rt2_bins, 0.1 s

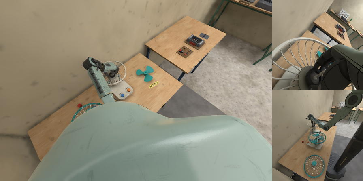R 675 -52 180, 0 0 -100, 28 -96 0, 46, tips 20 23 149, 31 88 150, 8 88 150, -13 52 67. Base. Camera 88 -26 915, 42 -19 -89, -40 -92 0

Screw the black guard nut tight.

0 128 128 128 128 128 130 185 126 122 129 128 132 129 128 132 129 128 128 128 128 128 128
